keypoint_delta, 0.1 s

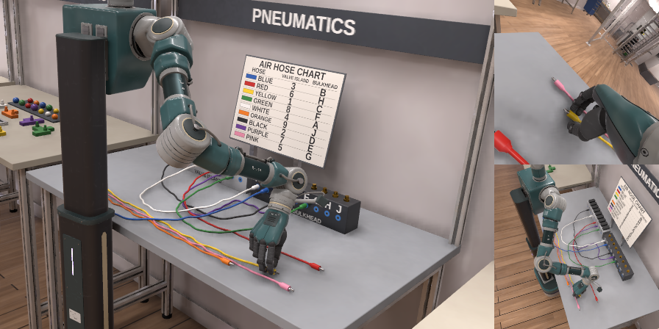R 101 695 1250, 0 100 0, -48 0 -88, 20, tips 15 28 124, 24 63 125, 6 61 125, -10 40 66, -21 39 59. Base. Camera 714, 2 32 95, 100 -6 0

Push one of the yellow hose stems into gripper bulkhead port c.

R500505500496499495502499506t500504500i500495500m500501500r500500500l500500500 B500500500
